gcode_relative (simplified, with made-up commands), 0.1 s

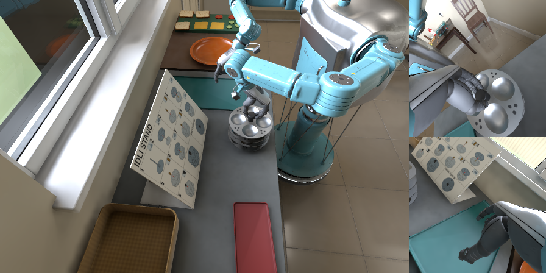R 508 -73 107, 1 17 -99, 100 -2 1, 52, tips 18 -4 123, 21 93 125, 6 34 76. L 491 200 150, 18 -5 -98, 95 -24 19, 24, tips 15 -27 124, 24 -66 125, 6 -65 125. Base. Camera 780 745 810, -11 -59 -80, -97 23 -3

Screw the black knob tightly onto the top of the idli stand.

T1 G91 G1 X0.0 Y0.0 Z0.0 A0.0 B0.0 C0.0 S51.4
T2 G91 G1 X0.0 Y0.0 Z0.0 A0.0 B0.0 C3.0 S23.9
T2 M100 (thumb) -0.1 5.1 1.0
T2 M100 (index) 0.1 -2.5 0.5
T2 M100 (middle) 0.0 -2.5 0.5
